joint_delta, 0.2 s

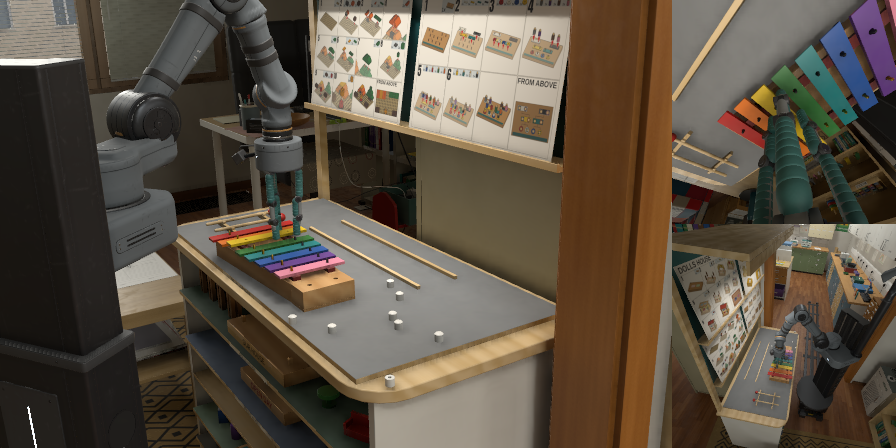R joints -10 32 33 127 -5 23 6, 490 -86 82, 0 0 -100, -57 -82 0, 41. Torso joints 765. Base. Camera -839 -883 586, 85 43 -31, 44 -90 -4

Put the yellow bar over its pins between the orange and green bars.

R500501506500503494500492 B500500500
